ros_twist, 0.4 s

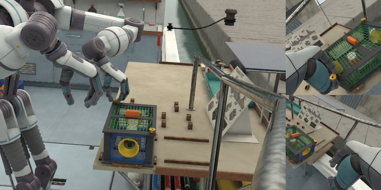R 581 -622 1248, -9 12 -99, 89 46 -3, 30, tips 21 33 153, 30 83 155, 6 83 154. L 515 -55 1049, 0 -1 -100, -100 -9 0, 16, tips 22 -39 153, 30 -75 154, 6 -75 154. Base. Camera 1020 -1632 1659, -22 92 -33, 97 25 6

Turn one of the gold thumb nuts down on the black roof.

right_twist: {linear: {x: 0.109, y: 0.159, z: -0.107}, angular: {x: 0.08, y: -0.04, z: 0.54}}
right_gripper: {position: 0.031}
right_thumb: {thumb_x: 0.000, thumb_y: 0.000, thumb_z: 0.000}
right_index: {index_x: 0.000, index_y: 0.000, index_z: 0.000}
right_middle: {middle_x: 0.000, middle_y: 0.000, middle_z: 0.000}
left_twist: {linear: {x: 0.000, y: 0.000, z: 0.000}, angular: {x: 0.00, y: 0.00, z: 0.00}}
left_gripper: {position: 0.000}
left_thumb: {thumb_x: 0.000, thumb_y: 0.005, thumb_z: 0.002}
left_index: {index_x: -0.001, index_y: -0.003, index_z: 0.002}
left_middle: {middle_x: -0.002, middle_y: -0.001, middle_z: 0.003}
cmd_vel: {linear: {x: 0.000, y: 0.000}, angular: {z: 0.000}}
